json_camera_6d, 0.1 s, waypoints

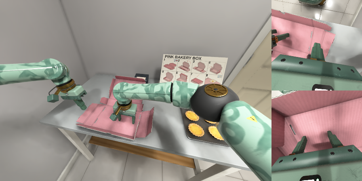R -52 167 512, 0 79 62, -97 -14 18, 70. L -275 88 474, 21 80 56, -95 2 32, 0. Base. Head 12 37. Camera 458, 0 -80 -61
{"right": {"position": [-0.052, 0.167, 0.512], "rotation": [-0.230, 0.600, -0.766, -0.973, -0.140, 0.183], "gripper": 0.070}, "left": {"position": [-0.275, 0.088, 0.474], "rotation": [-0.245, 0.595, -0.766, -0.946, 0.024, 0.322], "gripper": 0.000}, "base": [0.000, 0.000, 0.000], "head": [0.205, 0.651]}

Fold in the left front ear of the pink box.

{"right": {"position": [-0.052, 0.172, 0.515], "rotation": [-0.231, 0.600, -0.766, -0.973, -0.146, 0.180], "gripper": 0.070}, "left": {"position": [-0.303, 0.146, 0.418], "rotation": [-0.248, 0.588, -0.770, -0.950, 0.010, 0.313], "gripper": 0.000}, "base": [0.000, 0.000, 0.000], "head": [0.214, 0.651]}
